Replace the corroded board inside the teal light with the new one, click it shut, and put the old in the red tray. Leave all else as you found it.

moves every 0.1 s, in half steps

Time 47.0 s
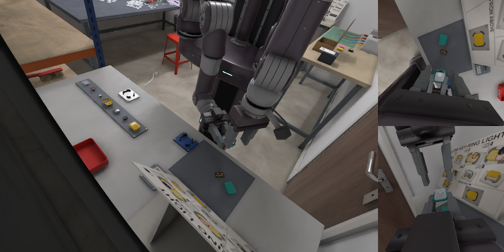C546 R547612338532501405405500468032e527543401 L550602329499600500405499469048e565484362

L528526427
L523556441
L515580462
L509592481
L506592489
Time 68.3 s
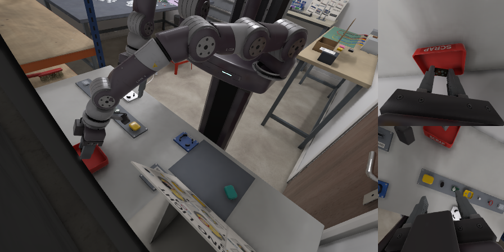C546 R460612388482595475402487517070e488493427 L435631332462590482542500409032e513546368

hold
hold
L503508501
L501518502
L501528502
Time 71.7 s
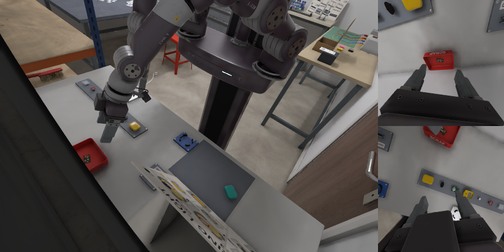C546 R460612388482595475402487517070e488493427 L450612340462591482542500409070e521515372

done
